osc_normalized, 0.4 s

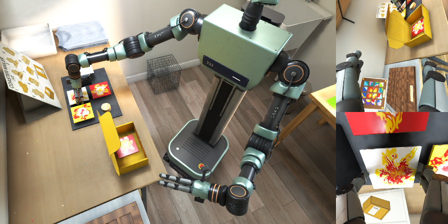R 518 -657 46, 14 -8 -99, 47 88 0, 102, tips 0 -60 146, 12 59 147, -12 59 148. L 627 96 262, 27 -90 -34, -47 19 -87, 126, tips 0 75 145, 12 -74 147, -12 -74 146. Base. Camera 853 191 1028, -49 -31 -82, -62 78 7

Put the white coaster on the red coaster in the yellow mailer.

[-0.068, 0.180, 0.192, 0.020, -0.005, 0.014, -0.38, 0.000, 0.000, 0.000, 0.000, 0.000, 0.000, 0.000, 0.000, 0.000, 0.000, 0.000, 0.000, 0.000, 0.000, 0.000, -0.99, 0.000, 0.000, 0.000, 0.000, 0.000, 0.000, 0.000, 0.000, 0.000, 0.000, 0.000, 0.000]
